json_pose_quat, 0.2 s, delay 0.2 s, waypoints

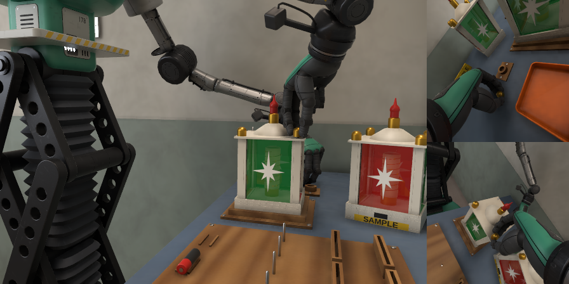R 477 26 974, 0 0 -100, -50 86 0, 16, tips 15 31 124, 24 62 125, 6 63 125, -10 43 56, -22 42 51. L 469 308 814, 0 0 -100, -77 64 0, 8, tips 15 -35 123, 24 -58 125, 6 -58 125, -10 -43 56, -22 -42 51. Base. Camera 523 -605 1028, -31 94 -13, 95 31 0
{"right": {"position": [0.477, 0.026, 0.974], "rotation": [0.001, 0.261, -0.965, 0.002], "gripper": 0.016, "thumb": [0.015, 0.031, 0.124], "index": [0.024, 0.062, 0.125], "middle": [0.006, 0.063, 0.125], "ring": [-0.010, 0.043, 0.056], "little": [-0.022, 0.042, 0.051]}, "left": {"position": [0.469, 0.308, 0.814], "rotation": [0.002, -0.426, 0.905, 0.000], "gripper": 0.008, "thumb": [0.015, -0.035, 0.123], "index": [0.024, -0.058, 0.125], "middle": [0.006, -0.058, 0.125], "ring": [-0.010, -0.043, 0.056], "little": [-0.022, -0.042, 0.051]}, "base": [0.000, 0.000, 0.000]}

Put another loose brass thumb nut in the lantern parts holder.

{"right": {"position": [0.475, 0.026, 0.974], "rotation": [0.003, -0.133, -0.991, -0.001], "gripper": 0.019, "thumb": [0.015, 0.030, 0.124], "index": [0.024, 0.064, 0.125], "ring": [-0.010, 0.041, 0.061], "little": [-0.021, 0.040, 0.056]}, "left": {"position": [0.469, 0.308, 0.815], "rotation": [0.002, -0.427, 0.904, 0.000], "gripper": 0.000, "thumb": [0.017, -0.047, 0.120], "index": [0.023, -0.052, 0.123], "middle": [0.006, -0.053, 0.123], "ring": [-0.010, -0.042, 0.056], "little": [-0.021, -0.041, 0.052]}, "base": [-0.001, -0.001, 0.000]}
